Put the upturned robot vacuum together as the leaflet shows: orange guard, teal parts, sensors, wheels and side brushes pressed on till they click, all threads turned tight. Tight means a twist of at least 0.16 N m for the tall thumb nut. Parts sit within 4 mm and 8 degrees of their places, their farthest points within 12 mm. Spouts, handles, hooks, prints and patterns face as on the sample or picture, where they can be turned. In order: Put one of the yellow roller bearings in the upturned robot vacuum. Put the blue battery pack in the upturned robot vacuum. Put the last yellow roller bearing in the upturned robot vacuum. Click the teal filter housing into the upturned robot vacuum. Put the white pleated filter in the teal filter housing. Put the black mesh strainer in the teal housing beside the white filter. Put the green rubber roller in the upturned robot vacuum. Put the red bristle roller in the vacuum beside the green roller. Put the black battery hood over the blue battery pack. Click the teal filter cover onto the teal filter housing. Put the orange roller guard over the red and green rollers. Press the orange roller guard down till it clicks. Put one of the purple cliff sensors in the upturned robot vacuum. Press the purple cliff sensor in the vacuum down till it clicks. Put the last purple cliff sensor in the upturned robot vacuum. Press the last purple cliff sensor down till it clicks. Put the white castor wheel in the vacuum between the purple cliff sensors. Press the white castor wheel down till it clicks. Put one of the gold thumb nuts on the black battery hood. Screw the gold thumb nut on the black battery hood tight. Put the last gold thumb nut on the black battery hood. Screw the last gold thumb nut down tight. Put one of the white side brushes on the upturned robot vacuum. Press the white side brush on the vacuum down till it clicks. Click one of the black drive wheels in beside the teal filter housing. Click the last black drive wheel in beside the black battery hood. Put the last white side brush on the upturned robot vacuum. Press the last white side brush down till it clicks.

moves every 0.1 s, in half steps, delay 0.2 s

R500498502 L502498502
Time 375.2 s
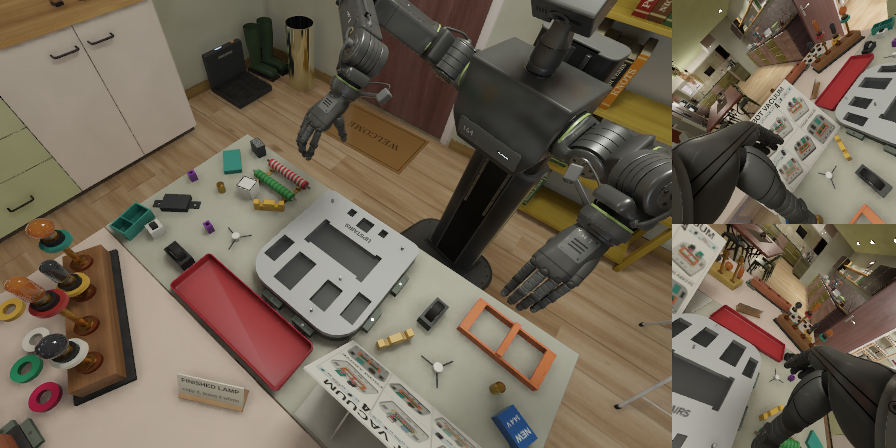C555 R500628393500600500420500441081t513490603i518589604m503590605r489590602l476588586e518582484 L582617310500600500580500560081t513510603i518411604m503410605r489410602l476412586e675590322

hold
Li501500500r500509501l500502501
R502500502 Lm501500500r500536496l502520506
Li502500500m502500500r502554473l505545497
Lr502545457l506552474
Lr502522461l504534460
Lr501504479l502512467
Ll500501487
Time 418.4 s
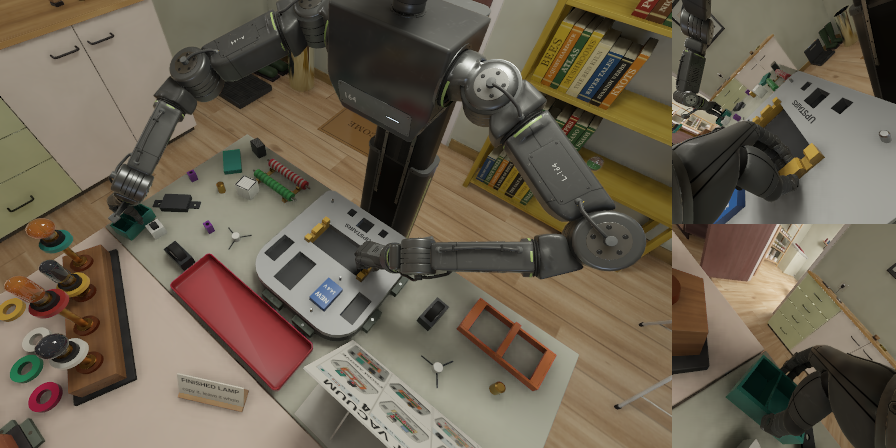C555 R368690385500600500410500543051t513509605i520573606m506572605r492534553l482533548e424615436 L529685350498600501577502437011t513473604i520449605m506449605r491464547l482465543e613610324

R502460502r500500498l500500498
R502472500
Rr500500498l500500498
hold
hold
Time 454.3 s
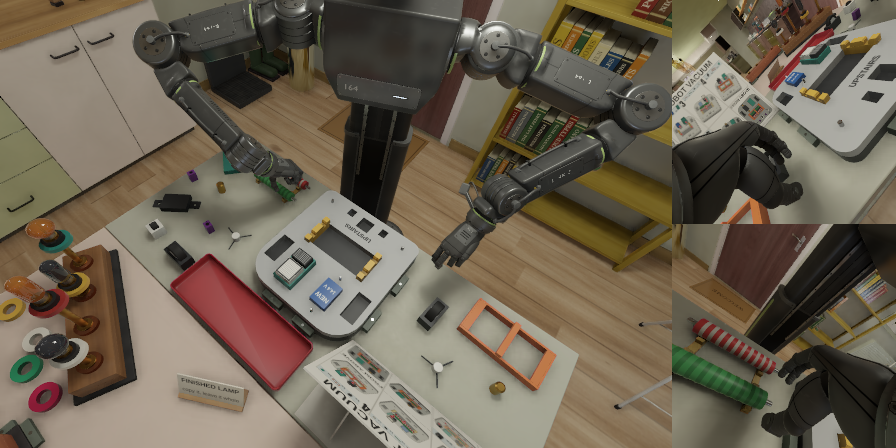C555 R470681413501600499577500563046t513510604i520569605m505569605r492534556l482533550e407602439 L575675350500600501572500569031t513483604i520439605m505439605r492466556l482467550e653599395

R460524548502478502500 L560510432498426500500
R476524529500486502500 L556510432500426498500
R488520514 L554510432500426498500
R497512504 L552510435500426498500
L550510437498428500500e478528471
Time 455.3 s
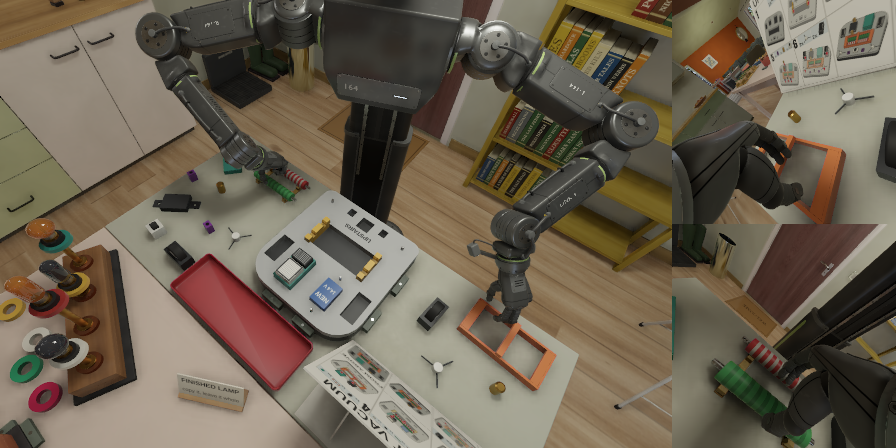C555 R460687424500600500564500577046t513510604i520569605m505569605r492534556l482533550e406601447 L599680321499600500472500596032t513483604i520439605m505439605r492466556l482467550e649606389

L530512452500442500500
L521516463500454500500
L517522474500464500500
L508522485500478498500
L503518494
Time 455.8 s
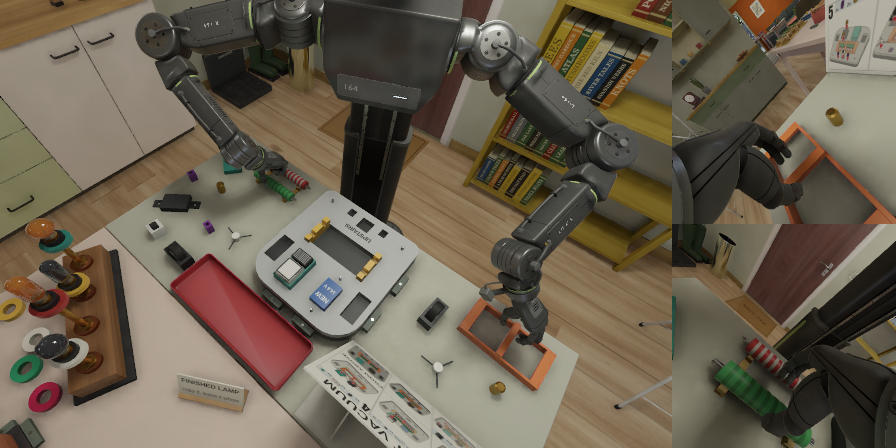C555 R460687424500600500564500577046t513510604i520569605m505569605r492534556l482533550e406601448 L607683310499600500433499574032t513483604i520439605m505439605r492466556l482467550e641614381

L500512500
L500506502500500500500
hold
hold
hold
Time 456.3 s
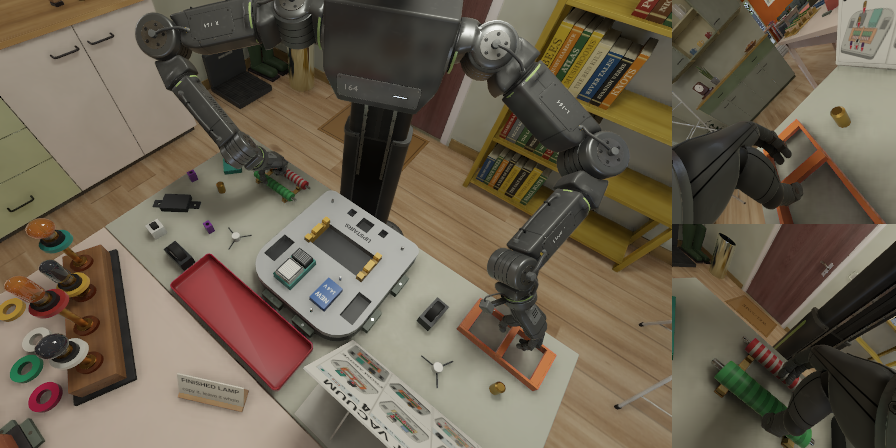C555 R460687424500600500564500577046t513510604i520569605m505569605r492534556l482533550e406601448 L608686308500600500428500569032t513483604i520439605m505439605r492466556l482467550e638617379

hold
R500520498t500503500i500497500m500497500
R501536496502498500500t500505500i500495500m500495500e506514467
R501542496i500495500m500495500
R500534498t500504500i500495500m500495500
Rt500504500i500495500m500495500
R500508502t500504500i500495500m500495500
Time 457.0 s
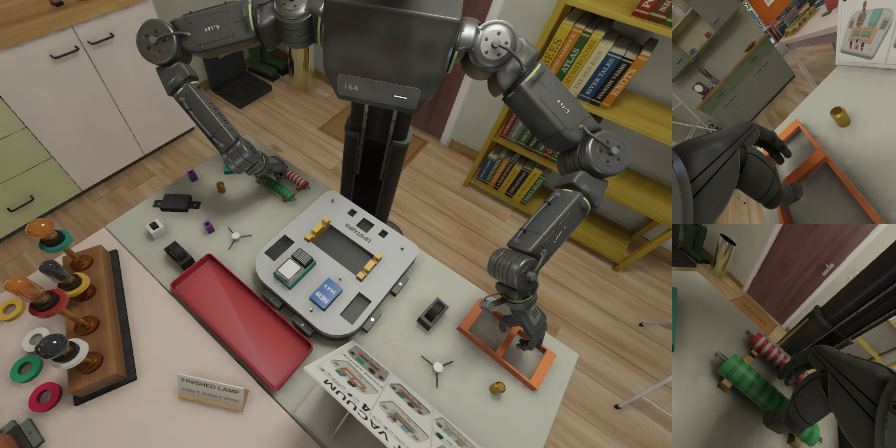C555 R461692424500600501563499577038t513514604i520565605m505564605r492534556l482533550e407603444 L608686308500600500428500569032t513483604i520439605m505439605r492466556l482467550e638617379

Rt500504500i500495500m500495500
Rt500504500i500495500m500495500
Rt500504500i500495500m500495500 L500498502
Rt500504500i500499500m501500500
Rt500505499i499497499m500497499r500500499
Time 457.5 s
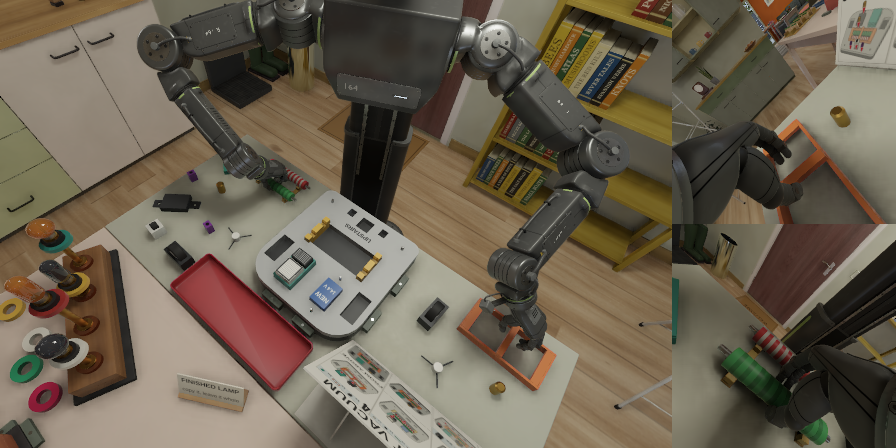C555 R461694423500600501563499578026t513519605i520558605m505558605r492534556l482533550e407604442 L608686308500600500428500569032t513483604i520439605m505439605r492466556l482467550e638617379

R500498502t500511497i499495498m500494497r500500497l500500498
R500490502t501516495i499491497m499491496
R500478500i499492498l501500498
R505460493t501516495i499492498r500500498l501501498
R514444484t501516496m500492498r500500498
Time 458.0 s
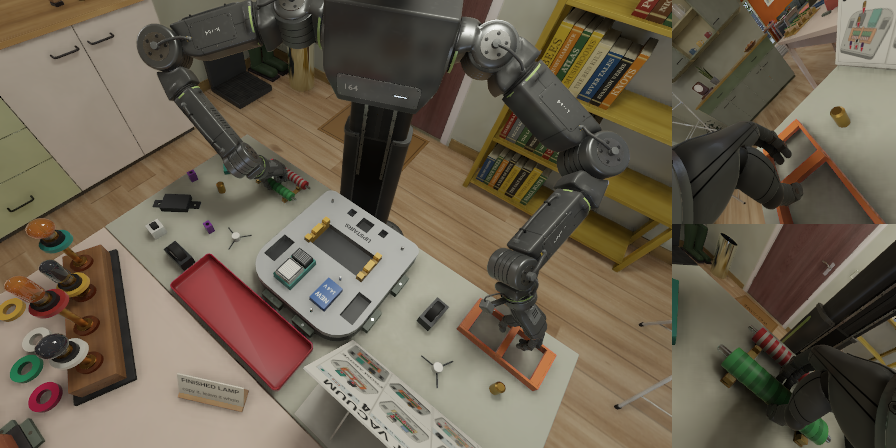C555 R461694423500600501563500578023t513521604i520556605m505556605r492534553l482533548e407604442 L608686308500600500428500569032t513483604i520439605m505439605r492466556l482467550e638617379

R531430462r500500498l500500498
R548424439
R564432417r500500498l500500498
R572444406e525502396
R578460399e537504382
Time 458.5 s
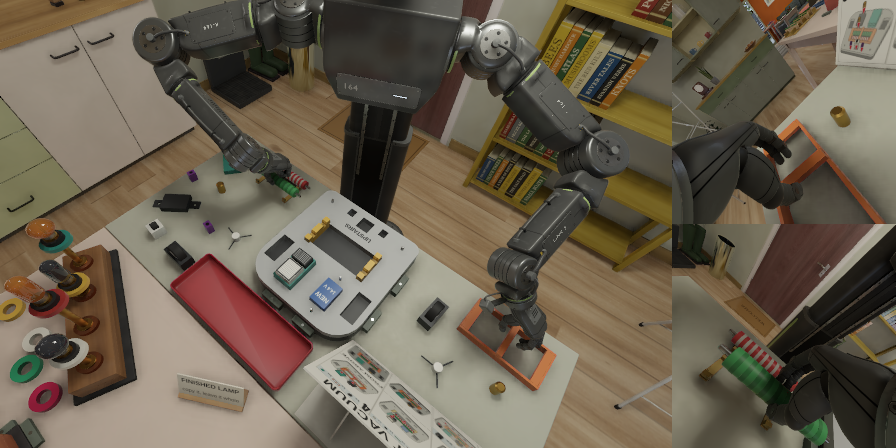C555 R466681416500600500563500578023t513521604i520556605m505556605r492533551l482533546e407601441 L608686308500600500428500569032t513483604i520439605m505439605r492466556l482467550e638617379

R579470397r500501498l500501499e547506381
R581482395e557510384
R581490395e566512388
R583496394e575506391
R583500392r500501499l500501499e583498394
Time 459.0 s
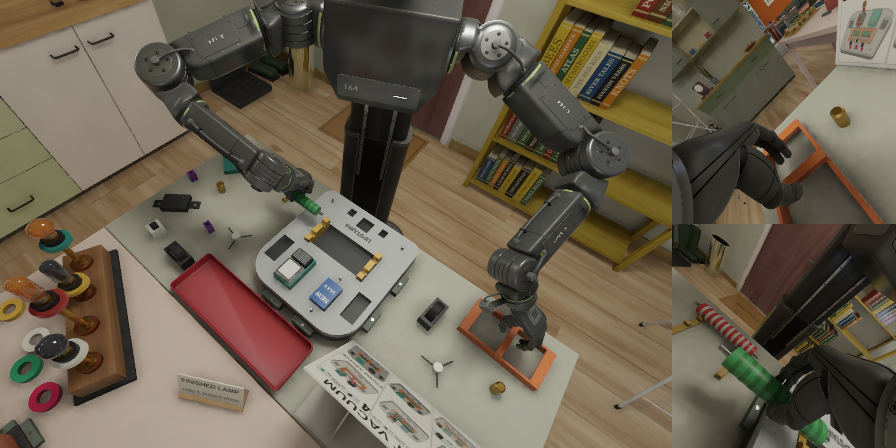C555 R483673393500600501563499578023t513521604i520556605m505556605r492534548l482534544e415602417 L608686308500600500428500569032t513483604i520439605m505439605r492466556l482467550e638617379

R581500393e588498404
R579502395e593496413
R570508406e589496428
R560518420r499501499e587506440
R543528442e567516461
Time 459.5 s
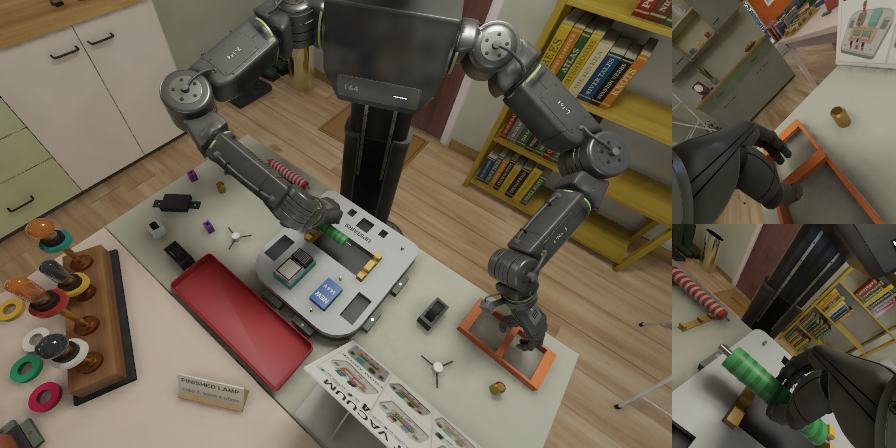C555 R501673370500600502563499578023t513521604i520556605m505556605r492535547l482535543e433603394 L608686308500600500428500569032t513483604i520439605m505439605r492466556l482467550e638617380

R527534462e549522477
R512534482e529520490
R503526494
hold
R498506502
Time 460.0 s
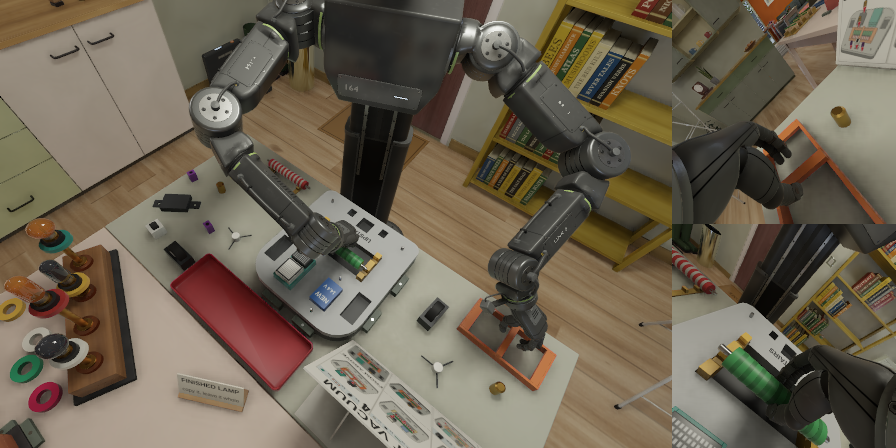C555 R509679359500600501563499578023t513521604i520556605m505556605r491536547l482535543e447606386 L608686308500600500428500569032t513483604i520439605m505439605r492466556l482467550e638617380

hold
hold
hold
R498498502498500498500
R498500502
R496502503497500496500
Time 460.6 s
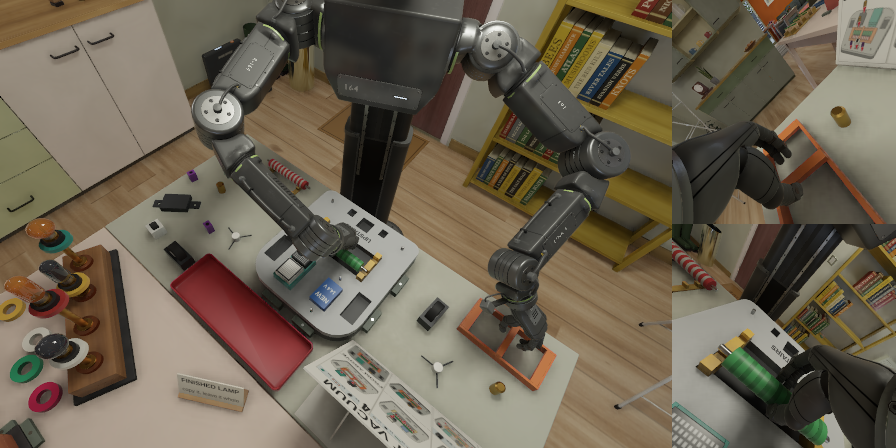C555 R509680359500600501563500578023t513521604i520556605m505556605r491536547l482535543e448607385 L608686308500600500428500569032t513483604i520439605m505439605r492466556l482467550e638617380

R496504503498500498500
R498506502
R498510502
R500512502
R498514502
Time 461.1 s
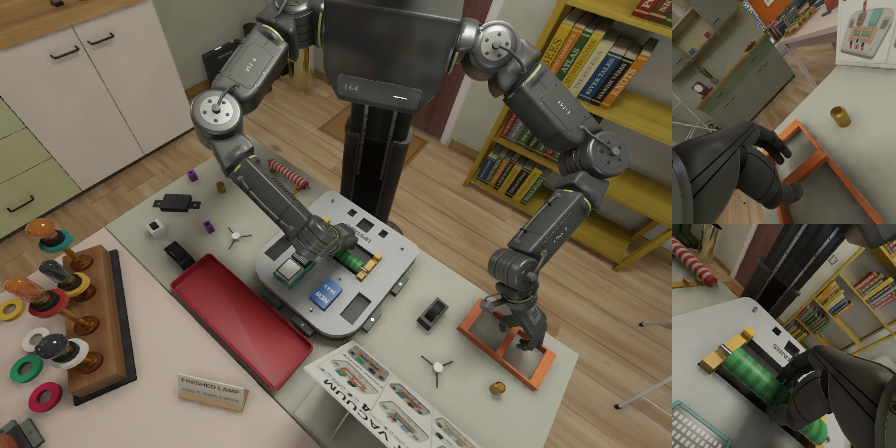C555 R509681359501600499563500578023t513521604i520556605m505556605r491536547l482535543e447607386 L608686308500600500428500569032t513483604i520439605m505439605r492466556l482467550e638617380

R498512502
R498512502
R498510502
hold
hold
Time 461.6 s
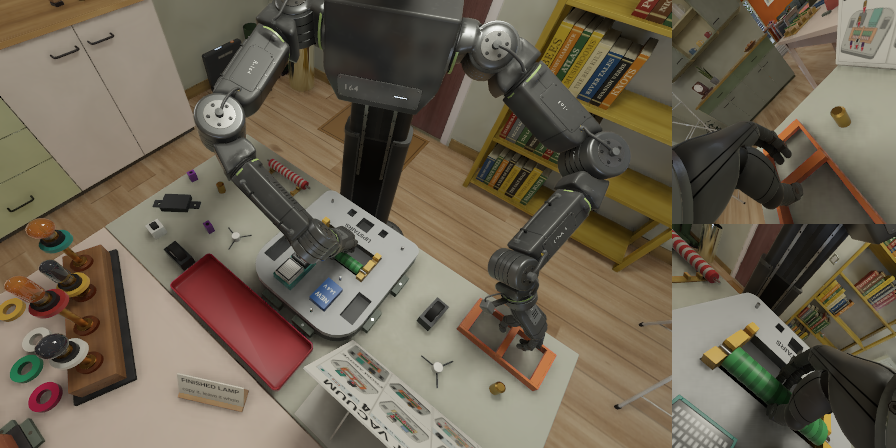C555 R509685359501600499563500578023t513521604i520556605m505556605r491536547l482535543e448609386 L608686308500600500428500569032t513483604i520439605m505439605r492466556l482467550e638617380

hold
Rt501508498i500496499m500496498
R498498502t501500500i500499500m500499500
Rt500499500i500501500m500501500
R498496502t500499500i500502500m500502500
R498492502t500498500i500502500m500502500
R499484504t500497500i500503500m500503500
R497466508t500492500i500508500m500509500r500499503l500498502
R492452519t500492500i500509500m500510500l500499502e476468503
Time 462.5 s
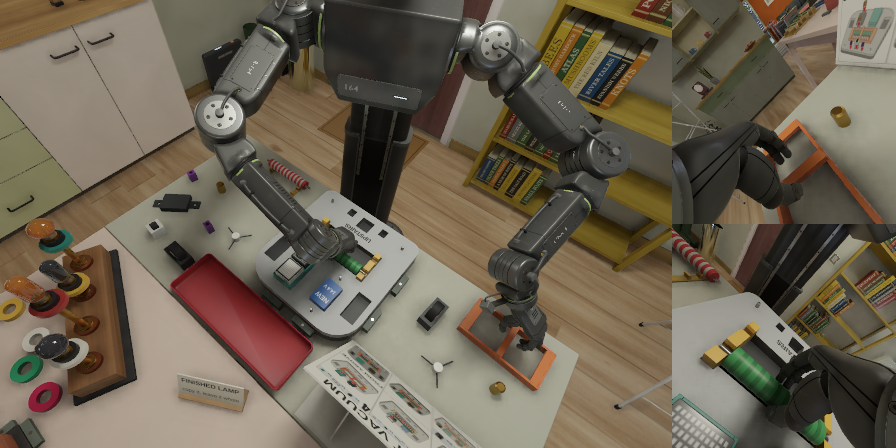C555 R509684359501600499563500578028t513518604i520559605m506559605r491536547l482535543e448609386 L608686308500600500428500569032t513483604i520439605m505439605r492466556l482467550e638617380

R478446545r500499506l501498505
R463450571r500499504l501499503
R452468595r500500503
R448484608i500501500r500500502l500500501
R446500612l500500501e427486560
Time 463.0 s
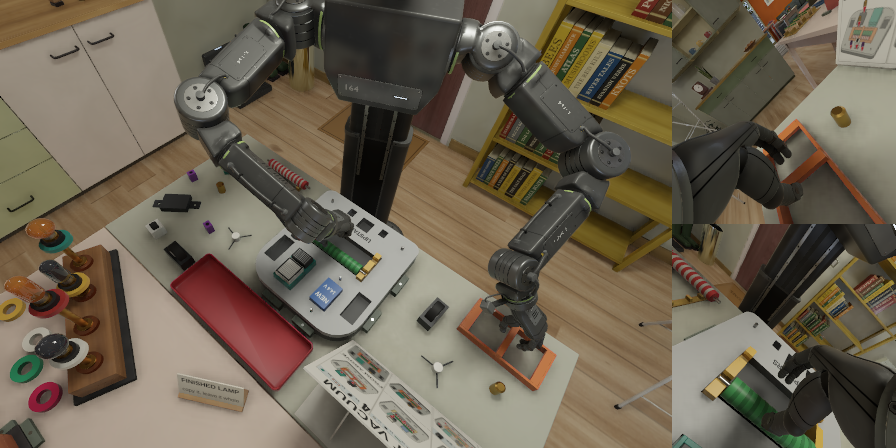C555 R505675367501600498563501578046t513510604i520568605m506569605r491534552l482533547e440603389 L608686308500600500428500569032t513483604i520439605m505439605r492466556l482467550e638617380

R446508612r500500502l500500501e432488563
R446514612l500500501
R446518610l500500501
R446520610r500499501l500500501
R446520612502500502500
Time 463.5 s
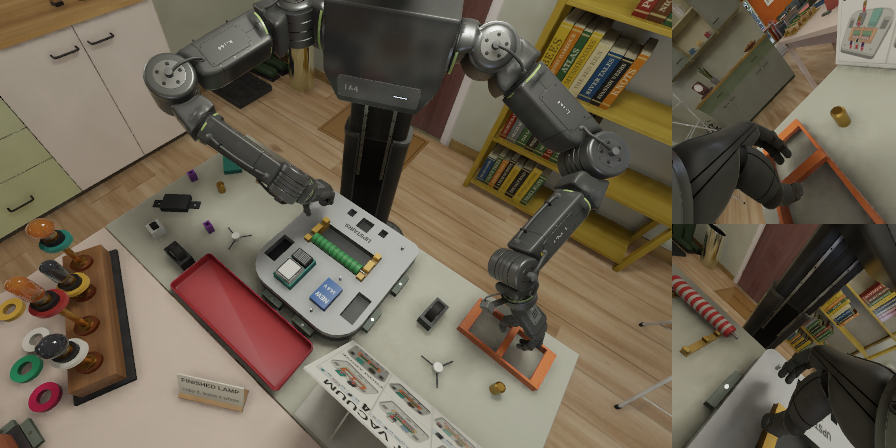C555 R493675390501600498563501578046t513510604i520568605m506569605r491534555l482533549e424600402 L608686308500600500428500569032t513483604i520439605m505439605r492466556l482467550e638617380

R446520612l501500501e452498583
R446520610e457496586
R448520610e459504600
R448520608502500500500e464510612
R451520601e470508613
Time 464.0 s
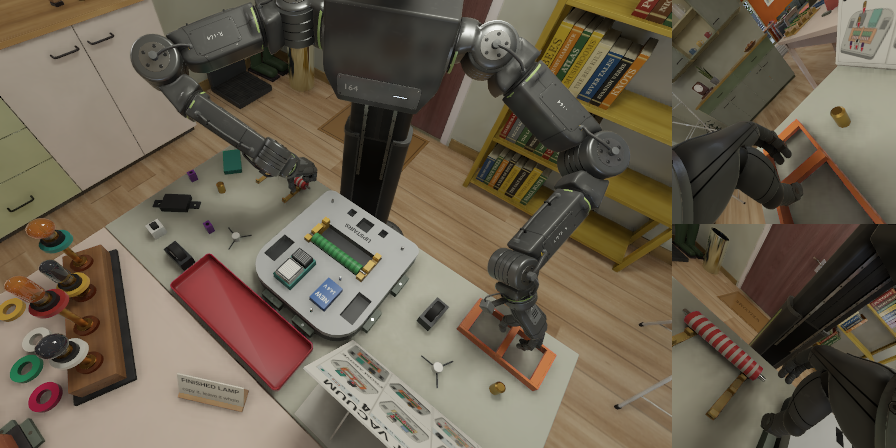C555 R481680413501600499563501577046t513510604i520568605m506569605r491533556l482533550e412600420 L608686308500600500428500569032t513483604i520439605m505439605r492466556l482467550e638617379

R456518593e480504606
R465520573e489504582
R475522556
R484524532
R492520515
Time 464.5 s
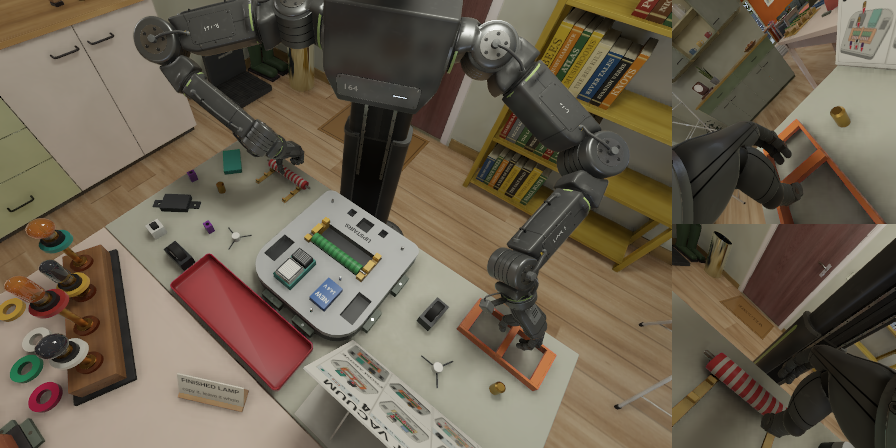C555 R472684433501600499563500577046t513510604i520568605m506569605r491533556l482533550e406601444 L608686308500600500428500569032t513483604i520439605m505439605r492466556l482467550e638617379

R499512504500500502500
hold
hold
hold
R500518502t500503500i500497500m500497500
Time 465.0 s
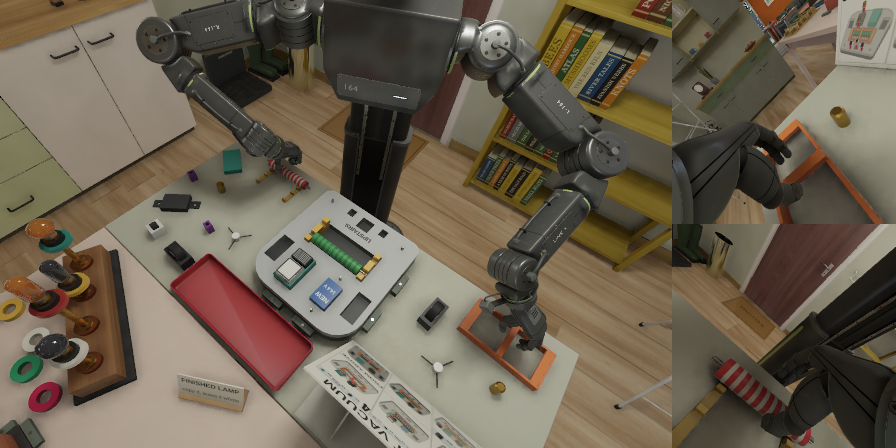C555 R470688436500600500563500577046t513510604i520568605m506569605r491533556l482533550e406602447 L608686308500600500428500569032t513483604i520439605m505439605r492466556l482467550e638617379

R500536500t500505500i500495500m500495500e507524489
R500542500i500495500m500495500
R500532502t500505500i500495500m500495500
R500518502t500504500i500495500m500495500
R500508502500500500500t500504500i500495500m500495500
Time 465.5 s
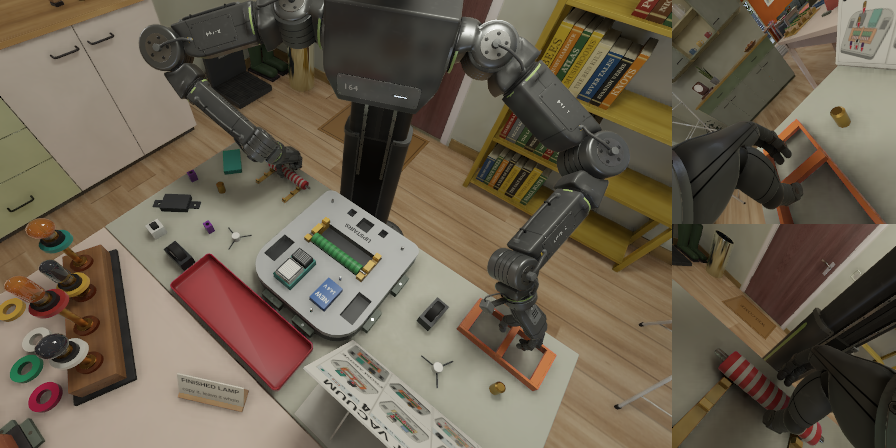C555 R471693436500600500563500577038t513514604i520564605m506564605r491533556l482533550e407605445 L608686308500600500428500569032t513483604i520439605m505439605r492466556l482467550e638617379

Rt499504500i500495500m500494500
Rt499504500i500495500m500494500
Rt500504500i500495500m500494500
Rt500499500i500495500m500497500
Rt500504499i500499500m500498499
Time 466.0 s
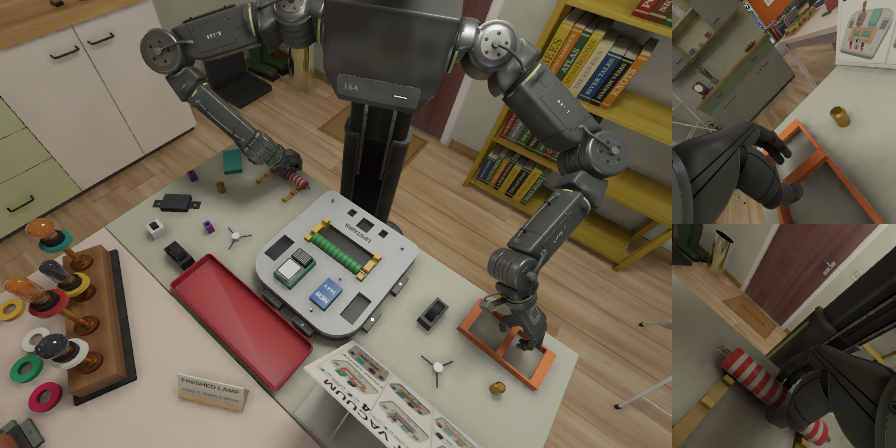C555 R470695436500600500563500577026t513518605i520557605m506557606r491533556l482533550e407606444 L608686308500600500428500569032t513483604i520439605m505439605r492466556l482467550e638617379

R500498502t501512498i499497499m499496498r500500498l500500499
R500490502t502519495i499495498m499494497l500500498
R500478500i499493498m499492497r500500497
R505460493t501518495i499491497m500490496l501500498
R514444482t501516496r500500498l501501498
